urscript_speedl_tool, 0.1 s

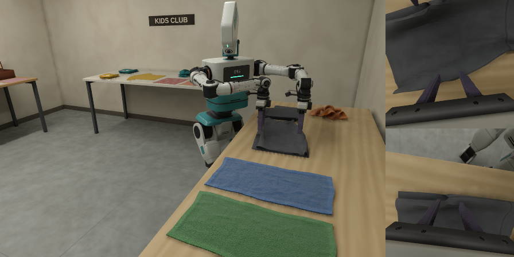R 384 574 1481, 0 100 -1, 42 1 91, 60. L 586 573 1411, 0 100 0, 41 0 91, 60. Base. Camera 1436, -1 36 93, 100 3 0

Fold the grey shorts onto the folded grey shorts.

speedl(in_tool([-0.002, 0.005, 0.036, 0.00, 0.00, 0.00]), a=5) # right
rq_move(136) # right
speedl(in_tool([-0.002, -0.058, 0.045, -0.02, 0.03, 0.04]), a=5) # left
rq_move(136) # left
set_base([0.000, 0.000, 0.00])
